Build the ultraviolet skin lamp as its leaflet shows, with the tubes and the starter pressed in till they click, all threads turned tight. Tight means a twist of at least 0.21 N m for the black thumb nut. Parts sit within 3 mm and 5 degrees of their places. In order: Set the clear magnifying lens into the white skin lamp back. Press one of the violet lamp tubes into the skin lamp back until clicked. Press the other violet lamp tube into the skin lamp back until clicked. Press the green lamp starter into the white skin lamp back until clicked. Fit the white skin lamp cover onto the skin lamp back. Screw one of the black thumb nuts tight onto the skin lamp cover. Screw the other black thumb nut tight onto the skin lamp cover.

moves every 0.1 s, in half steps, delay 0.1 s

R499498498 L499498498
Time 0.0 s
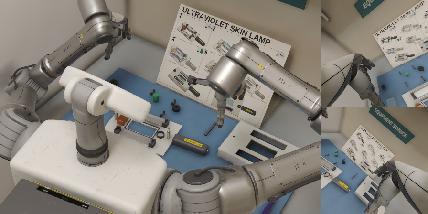C544 R551762520500600500540500592104t509490633i525612635m507613635r489613631e615730457 L471765593500600500460500408104t509510633i525388635m506387635r489387631e402778554

R499494498 L499494498
R499482498e500486500 L499482498e500484500
R499466498e500470500 L498466497e500468500
R498450497e499458503 L498450497e503454501
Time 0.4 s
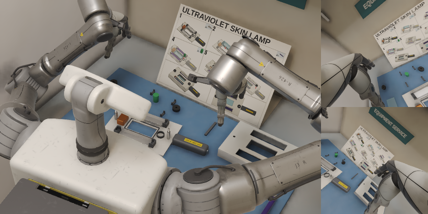C544 R551759520500600500540500592104t509490633i525612635m507613635r489613631e615729457 L471763594500600500460500408104t509510633i525388635m506387635r489387631e402777555

R498442497e499452503 L498442497e505450504
R499448498e499454503 L499446498e504452502
R499454498e500458500 L499454498e501456502
R499460498e500464500 L501460497e500460500
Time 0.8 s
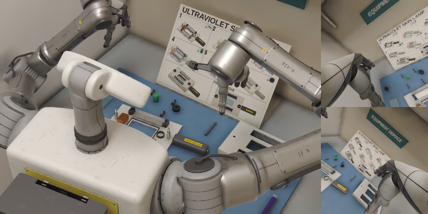C544 R551748520500600500540500592104t509490633i525612635m507613635r489613631e615719457 L471752593500600500460500408104t509510633i525388635m506387635r489387631e403767555

R498460497e500464500 L499460498e502460499
R498458497e500462500 L499456498e502458499
R498458497e500460500 L498458497e499458498
R499468498e500466500 L498468497e497464495
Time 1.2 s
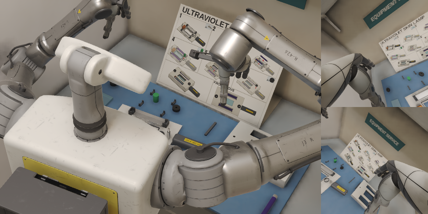C544 R551740520500600500540500592104t509490633i525612635m507613635r489613631e615710457 L471744594500600500460500408104t509510633i525388635m506387635r489387631e403758555

R499484498 L499484498
hold
hold
hold
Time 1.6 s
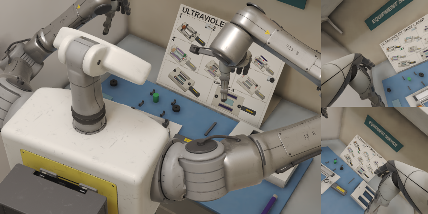C544 R551737520500600500540500592104t509490633i525612635m507613635r489613631e616706457 L471741593500600500460500408104t509510633i525388635m506387635r489387631e402754554

hold
hold
B493500495
B480500487
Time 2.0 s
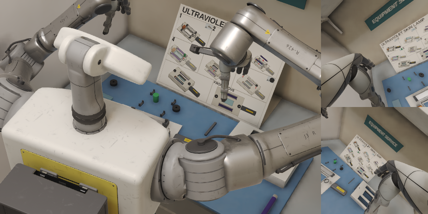C544 R551737520500600500540500592104t509490633i525612635m507613635r489613631e615706457 L471741593500600500460500408104t509510633i525388635m506387635r489387631e402754554

B466501477
B454501468
B444502462
B438502459
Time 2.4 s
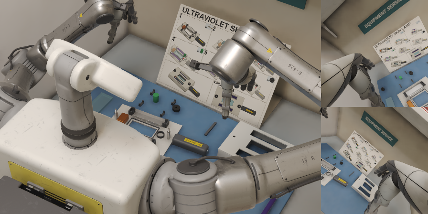C544 R551737499500600500547500588104t509490633i525612635m507613635r489613631e612705436 L477741579500600500453500412104t509510633i525388635m506387635r489387631e405754546

B439502459
B443502461
B451502466
B463501474
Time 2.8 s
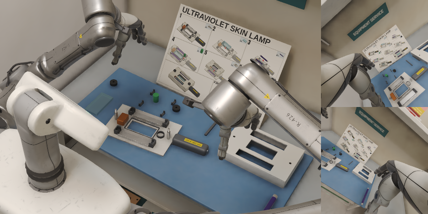C544 R548737466500600500556500583104t509490633i525612635m507613635r489613631e601706397 L483740553500600500443500418104t509510633i525388635m506387635r489387631e408754530

B478500484
hold
hold
L500502503
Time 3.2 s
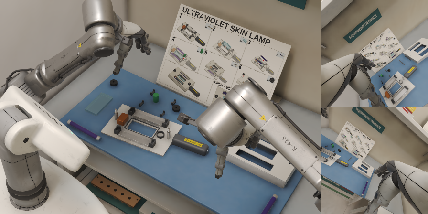C544 R546737456500600500560500580104t509490633i525612635m507613635r489613631e595706380 L485741545500600500440500420104t509510633i525388635m506387635r489387631e410754523

hold
hold
hold
hold
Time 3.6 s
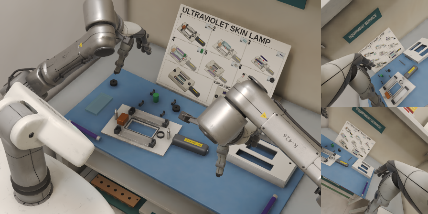C544 R546737456500600500560500580104t509490633i525612635m507613635r489613631e595706380 L485741546500600500440500420104t509510633i525388635m506387635r489387631e409754523

hold
hold
R499498499 L499498499
Lr499517501
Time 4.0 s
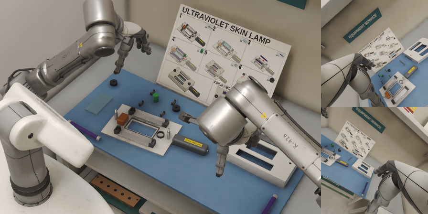C544 R546737456500600500560500580104t509490633i525612635m507613635r489613631e595706380 L485741546500600500440500420104t509510633i525388635m506387635r489387631e409754523

Lr499546491
Li501500500r500565460
Lr501547443
Lr502519455
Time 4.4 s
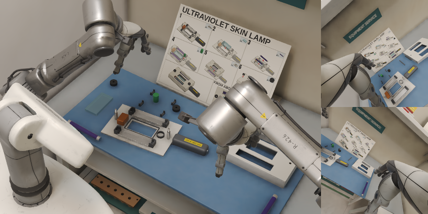C544 R546737456500600500560500580104t509490633i525612635m507613635r489613631e595706380 L485741546500600500440500420104t509510633i525388635m506387635r488449605e409754523

Lr501502480
Lr500500494
L496500499t500497501i500502501m500501500r500500498
L487520513500484500500t501494501i500505501m500505500e476498502
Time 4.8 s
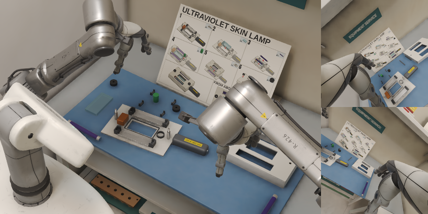C544 R546737456500600500560500580104t509490633i525612635m507613635r489613631e595706380 L485741546500600500440500420104t509510633i526388635m506387635r489457572e409754523

L478546531500464500500t501491501i500508501m500508500e451492505
L467572551500446500500t502490500i500508499m500510500e428480508
L457588564501434499500t502491499i500503498m500510500e424470509
L453596571501428499500t501491500i500502498m500510500e434462510
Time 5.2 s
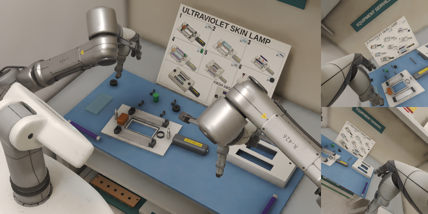C544 R546737456500600500560500580104t509490633i525612635m507613635r489613631e595706380 L480752554500600500465499406084t511499634i525400637m506397635r489457572e400752524

L453598571500426500500t501491500i500503499m500510500e459470507
L453596571500426500500t501495500i500507500m500505500e493500499
L454598570501426499500t501497500i500510500m500505500e515530490
L455600568503426500500t500498500i500505500
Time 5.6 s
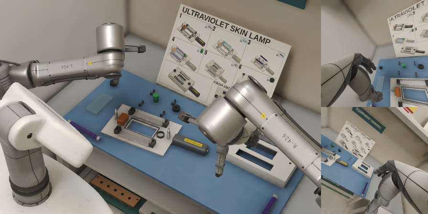C544 R546737456500600500560500580104t509490633i525612635m507613635r489613631e595706380 L471773569500600499518499402067t512489634i525405636m506408635r489457572e391747525

L454598570501426501500i500504500
L455600568501428501500t500493500m500503500r500500499
L457600567501428501500t500501500i500501500m500501500
L462588555503436500500t500501500e565520491
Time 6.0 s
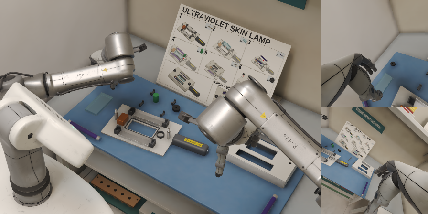C544 R546737456500600500560500580104t509490633i525612635m507613635r489613631e595706380 L461794584500600499565499424058t513485634i525411636m506411635r489457571e399756522

L471572541504448501500e562510494
L483542523504468501500r500500501
L494514506
hold
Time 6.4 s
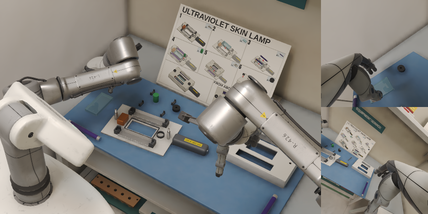C544 R546737456500600500560500580104t509490633i525612635m507613635r489613631e595705380 L456807592500600500586500448060t512487634i525411636m506411635r489457571e409759521

L499498496500500500500
hold
hold
hold
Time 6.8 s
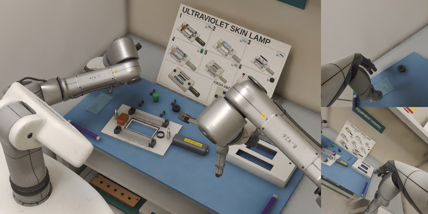C544 R546737456500600500560500580104t509490633i525612635m507613635r489613631e595705380 L456807592500600500586500449060t512487634i525411636m506411635r489457572e410759521

hold
hold
L499494496
hold
hold
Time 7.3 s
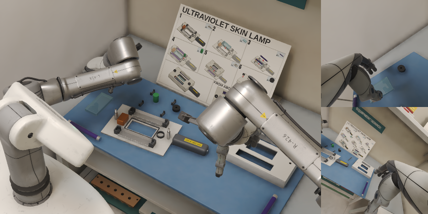C544 R546737456500600500560500580104t509490633i525612635m507613635r489613631e595706380 L456806592500600500586500449060t512487634i525411636m506411635r489457572e410759521

hold
Le513506496
Le524526484
Le538540473
L500500497e546544467
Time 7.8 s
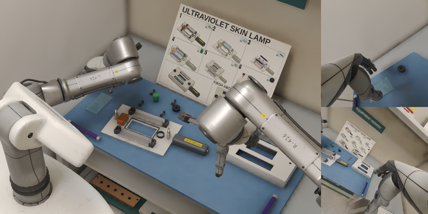C544 R546737456500600500560500580104t509490633i525612635m507613635r489613631e595706380 L456806592500600500586500448060t512487634i525411636m506411635r489457572e411761519

Le551540466
Le553534466
Le556528466
Le558522467
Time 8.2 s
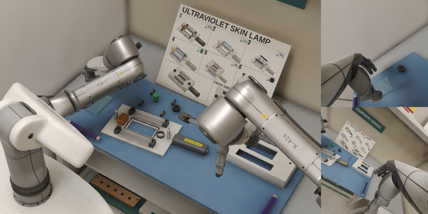C544 R546737456500600500560500580104t509490633i525612635m507613635r489613631e595706380 L456806592501600500586499448060t512487634i525410636m506411635r489457572e420770513

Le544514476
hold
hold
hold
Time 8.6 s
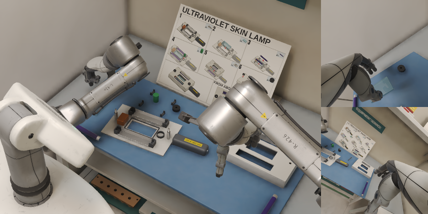C544 R546737456500600500560500580104t509490633i525612635m507613635r489613631e595706380 L456806592500600500586500448060t512487634i525410636m506411635r489457572e427774508

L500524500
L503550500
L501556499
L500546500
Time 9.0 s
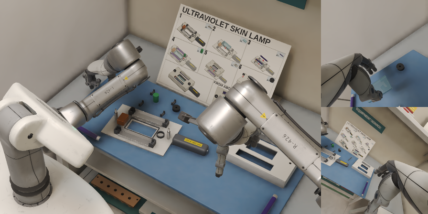C544 R546737456500600500560500580104t509490633i525612635m507613635r489613631e595706380 L456812592500600500586500448060t512487634i525410636m506411635r489457572e428775507

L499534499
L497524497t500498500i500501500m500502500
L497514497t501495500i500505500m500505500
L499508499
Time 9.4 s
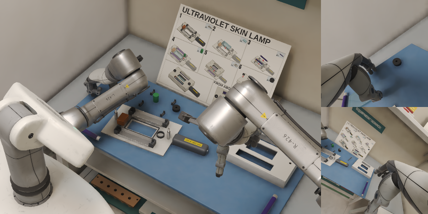C544 R546737456500600500560500580104t509490633i525612635m507613635r489613631e595706380 L457819592500600500586500449060t512487634i525410636m506411635r489457572e429776505

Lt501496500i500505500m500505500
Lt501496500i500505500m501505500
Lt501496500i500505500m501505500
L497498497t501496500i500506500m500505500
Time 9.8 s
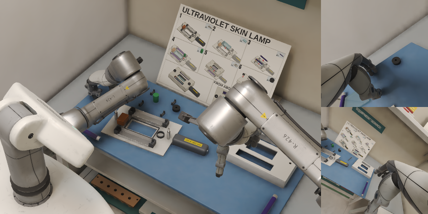C544 R546737456500600500560500580104t509490633i525612635m507613635r489613631e595706380 L457821592500600500586500449049t513482634i525416636m506417635r489457572e429776505

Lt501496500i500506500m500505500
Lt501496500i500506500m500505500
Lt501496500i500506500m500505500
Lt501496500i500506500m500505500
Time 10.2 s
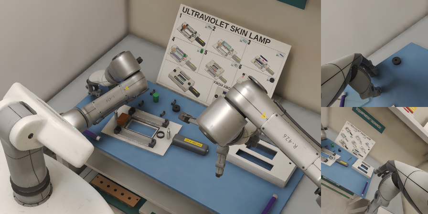C544 R546737456500600500560500580104t509490633i525612635m507613635r489613631e595706380 L457821592500600500586500449036t514477634i525425636m507425635r489457572e429776505

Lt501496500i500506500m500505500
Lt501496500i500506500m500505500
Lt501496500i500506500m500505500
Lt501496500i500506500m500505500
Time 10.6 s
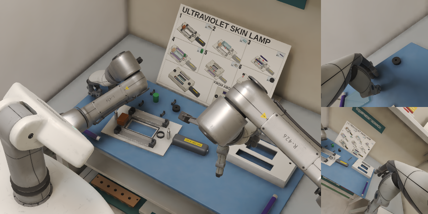C544 R546737456500600500560500580104t509490633i525612635m507613635r489613631e595706380 L457821592500600500586500449025t515472634i525431636m507430635r489457572e429776505

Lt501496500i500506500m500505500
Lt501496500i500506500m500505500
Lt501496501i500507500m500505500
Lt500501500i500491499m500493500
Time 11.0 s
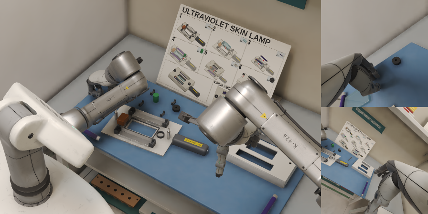C544 R546737456500600500560500580104t509490633i525612635m507613635r489613631e595706380 L457821592500600500586500449012t516467634i526440636m507438636r489457572e429776505

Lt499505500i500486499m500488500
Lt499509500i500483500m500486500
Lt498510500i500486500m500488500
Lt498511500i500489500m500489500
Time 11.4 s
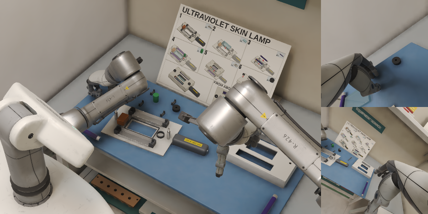C544 R546737456500600500560500580104t509490633i525612635m507613635r489613631e595706380 L457821592500600500586500449026t515470634i526429636m507428636r489457572e429776505

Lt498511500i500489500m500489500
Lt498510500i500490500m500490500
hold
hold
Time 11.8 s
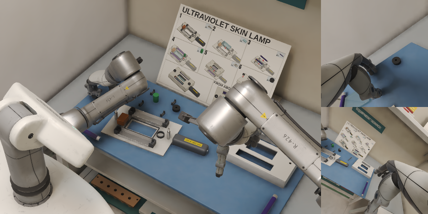C544 R546737456500600500560500580104t509490633i525612635m507613635r489613631e595706380 L457821592500600500586500449054t513484635i526414636m507414636r489457572e429776505

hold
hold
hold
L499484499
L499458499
